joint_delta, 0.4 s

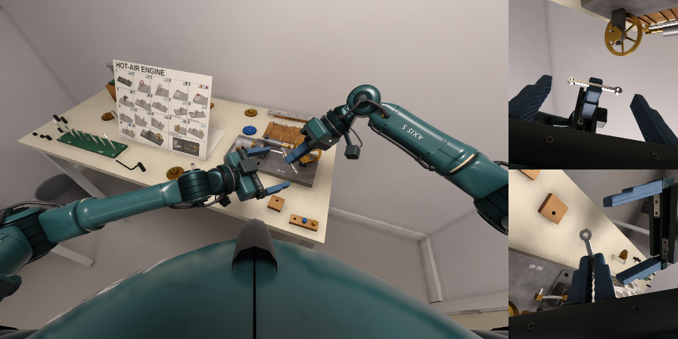R joints 56 42 -57 94 -79 77 10, 464 -100 178, -11 66 -74, -48 62 62, 5. L joints 44 38 -75 116 -163 20 -158, 436 -53 175, 48 -84 -26, 87 42 24, 100. Torso joints 457. Base. Head 0 50. Camera 106 0 561, 64 0 -77, 0 -100 0

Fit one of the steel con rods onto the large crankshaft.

R500499500499500500501495 L500501500500500499500500 B502447501
